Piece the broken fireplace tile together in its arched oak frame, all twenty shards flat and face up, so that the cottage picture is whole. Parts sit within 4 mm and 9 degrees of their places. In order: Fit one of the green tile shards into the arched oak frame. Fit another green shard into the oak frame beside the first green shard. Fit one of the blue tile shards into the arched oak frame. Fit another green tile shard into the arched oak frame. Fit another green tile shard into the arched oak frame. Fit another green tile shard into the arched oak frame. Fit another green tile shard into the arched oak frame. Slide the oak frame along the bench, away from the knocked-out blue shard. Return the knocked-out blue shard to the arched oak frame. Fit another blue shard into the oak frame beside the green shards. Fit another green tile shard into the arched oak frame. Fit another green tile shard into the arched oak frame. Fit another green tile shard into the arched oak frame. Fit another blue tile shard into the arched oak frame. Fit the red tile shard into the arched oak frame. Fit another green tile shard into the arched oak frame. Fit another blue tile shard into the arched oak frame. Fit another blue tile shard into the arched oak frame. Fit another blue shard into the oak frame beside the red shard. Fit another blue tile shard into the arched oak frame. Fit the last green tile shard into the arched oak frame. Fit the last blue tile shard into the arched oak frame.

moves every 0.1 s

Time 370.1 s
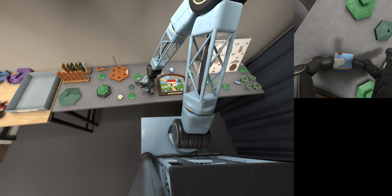C563 R496696373478598502435484575043t500466658i530614665m500532660r470612667e546523342 E498563

R500488500i500492505r500493505
R500486500i500492505r500492505
R500486500i500492505
R500491500i500492505r500498501
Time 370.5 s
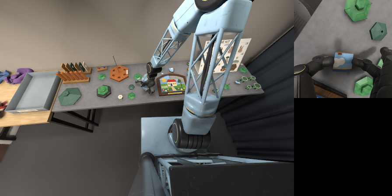C563 R496690373478598503435484574043t500466658i530604672m500532660r470603673e547519337 E498563

Ri500493504r500498501
hold
hold
R500497500r500498501
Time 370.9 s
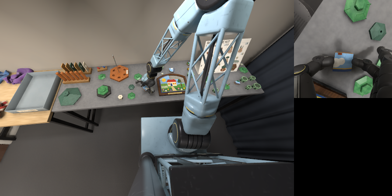C563 R496690373478598502435484575043t500466658i530599675m500532660r470602673e548519336 E498563

R500493500
R500490500
R501489500i500499500r500498501
R505490502500497500500
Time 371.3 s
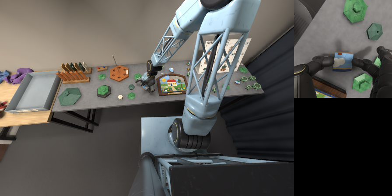C563 R496686373478598502435484574043t500466658i530598675m500532660r470600674e549517333 E498563

R511491506500494500500i500498500r500498501
R526493514500487500500e522501500
R540495522500481500500e527503503
R549497526500479500500e534507506
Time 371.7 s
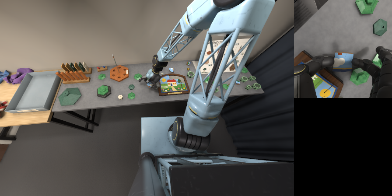C563 R508684379478598498421484559043t500466658i530596675m500532660r470599675e556517333 E498563

R552499527500479500500e538510508
R554500529501479500500
R559502532501477500500
R563503534501475500500
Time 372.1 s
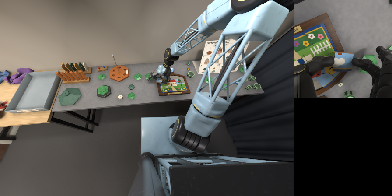C563 R531684392480598492406483531043t500466658i530596675m500532660r470599675e573521336 E498563

R565505535501475500500
R563506534501475500500
R557508531501476500500
R544509524500479500500
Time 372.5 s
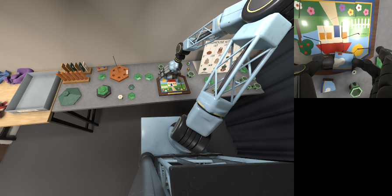C563 R556687405482598487402482497043t500466658i530596675m500532660r470599675e591531341 E498563

R527509515500486500500
R512507507501492499500
R504503502
hold
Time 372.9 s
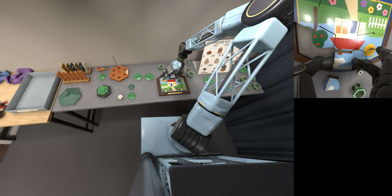C563 R561689408484598485403482486043t500466658i530596675m500532660r470599675e596536344 E498563

hold
hold
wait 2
R499500500
hold
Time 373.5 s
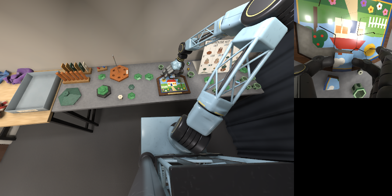C563 R561689408485598486402483486043t500466658i530596675m500532660r470599675e596536343 E498563

hold
hold
R500502500
R500504500
R500506500
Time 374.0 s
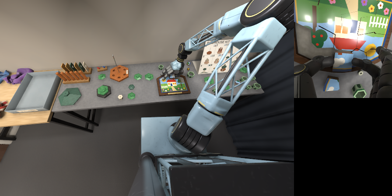C563 R561690408485598486402483486043t500466658i530596675m500532660r470599675e596536344 E498563

R500506500
R500505499t500504499i500502500
R500503499r500500499
R500503499i500502499
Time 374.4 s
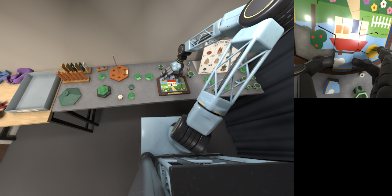C563 R561692407485598486402483486043t500466658i530599675m500532660r470599675e596538345 E498563

R500503500
R499503500
R498501500
hold
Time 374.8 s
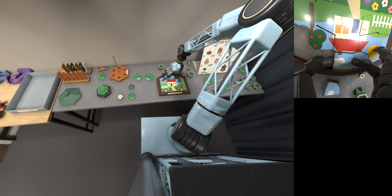C563 R560693407485598486402483486043t500466658i530599674m500532660r470599674e596538346 E498563

hold
R500500500
hold
Rt500503499m500495498
Rt500501500m500498500
Rt500499500m500501500
hold
Rt500499500m500502500
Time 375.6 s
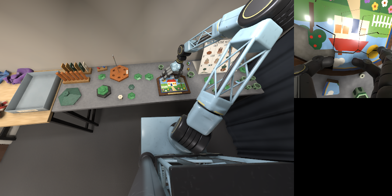C563 R560693407484598486402483486044t500465658i530599674m500532660r470599674e596538346 E498563

Rt500498500
Rt500497500m500503501
hold
hold
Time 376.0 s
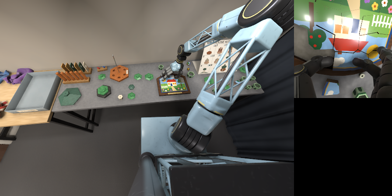C563 R560693407485598486402483486049t500463658i530599674m500535661r470599674e596538346 E498563

R500497500
R500494500
R500489500i500507496m500500499r500507496
R500486500i500515492r500516491
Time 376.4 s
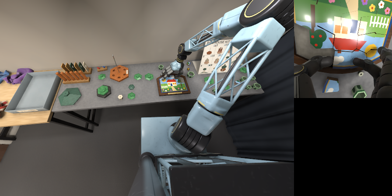C563 R560690407485598486402483486050t500462658i530603672m500535661r470603672e596537345 E498563

R500486500t500501500i500516490r500519488
R500488500500501500500t500500501i500515489m500501501r500516489
R501491501500505500500i500511491r500510492
R501493502501511500500i500508493r500506495
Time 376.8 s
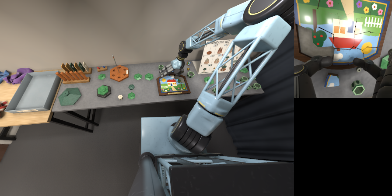C563 R561686408484598487402483491051t500462659i530621660m500536661r470622659e595534342 E498563

R501496505501524499500i500505496
R502497507501536498500r500502498
R502497511501544497500
R502496512501548497500r500501499
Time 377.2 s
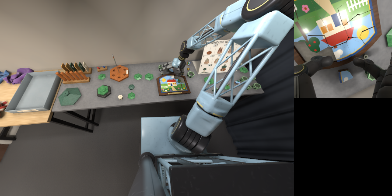C563 R561684412483598497410485541051t500462659i530625657m500536661r470624657e589529340 E498563

R502497513501549497500
R502498513500548497500
R502499513500547497500
R501500513499546497500
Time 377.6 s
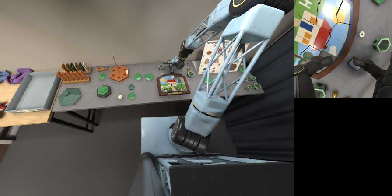C563 R562684417488599507457488589051t500462659i530624657m500536661r470624657e576525340 E498563

R501500513499546497500
R501500514498546497500
R501501514498546497500
R502502514497547497500
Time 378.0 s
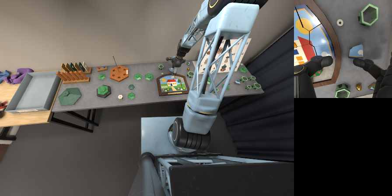C563 R563684423496599510521491597051t500462659i530624657m500536661r470624657e560525344 E498563

R502503514497548498500
R501504515497548498500
R502506515497548499500
R501506515497548499500
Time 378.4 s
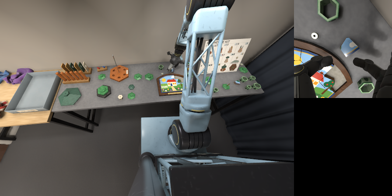C563 R564686429502600505579495561051t500462659i530624657m500536661r470624657e545529350 E498563

R502506513497546500500
R501505512498543500500
R502505508499533500500
R501506505499520500500
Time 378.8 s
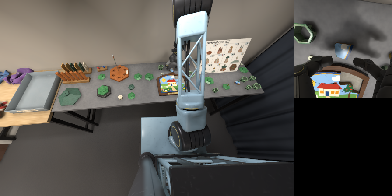C563 R565688433503600501599497511051t500462659i530624657m500536661r470624657e535536356 E498563

R501504502499509500500
R500502500500503500500
hold
hold
